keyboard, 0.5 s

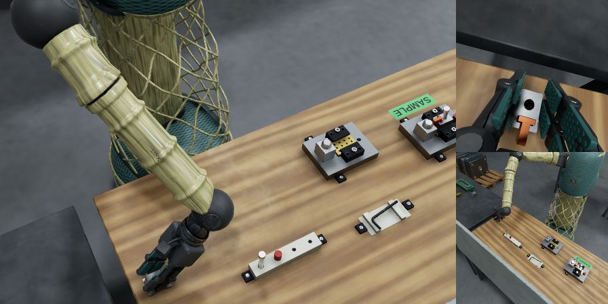R -168 1076 479, -59 75 -29, -43 1 90, 30. Base. Camera 1123, 0 79 61, 100 0 0

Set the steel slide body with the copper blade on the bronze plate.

> d31 r41 w24 e13 x29
